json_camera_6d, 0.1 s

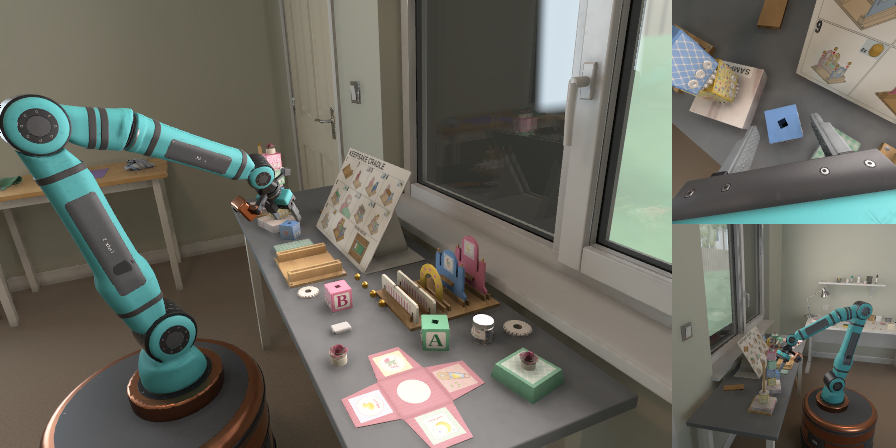R -162 -25 1451, 31 58 76, 90 9 -43, 71. Base. Camera 553, -7 -93 -35
{"arm": {"position": [-0.162, -0.025, 1.451], "rotation": [0.313, -0.811, 0.495, 0.899, 0.085, -0.429], "gripper": 0.071}, "base": [0.000, 0.000, 0.000]}

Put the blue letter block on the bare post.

{"arm": {"position": [-0.162, -0.019, 1.454], "rotation": [0.307, -0.811, 0.498, 0.903, 0.083, -0.421], "gripper": 0.071}, "base": [0.000, 0.000, 0.000]}
